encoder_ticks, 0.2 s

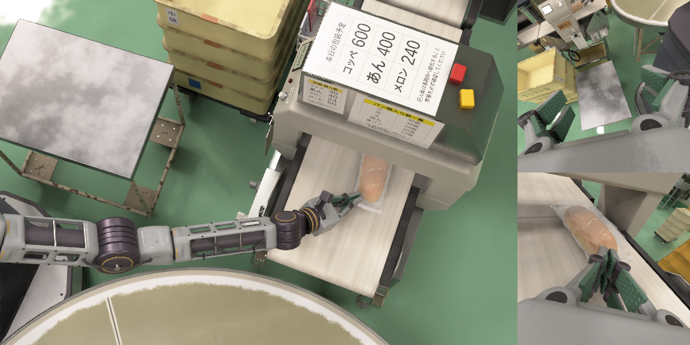R joints 26 50 37 30 59 -28 132, 507 -1013 817, 69 -56 -46, -63 -78 1, 2. L joints 40 44 -20 130 -83 88 -24, 424 77 1113, 5 -74 -67, -100 -1 -7, 112. Torso joints 313. Camera -53 -939 2669, 28 9 -96, 36 -93 2
2341,2616,2467,2386,2716,1732,3547,2,2498,2547,1821,3532,1100,3047,1775,112,313

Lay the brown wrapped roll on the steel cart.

2342,2616,2467,2385,2715,1732,3547,0,2498,2547,1821,3532,1100,3047,1775,112,313
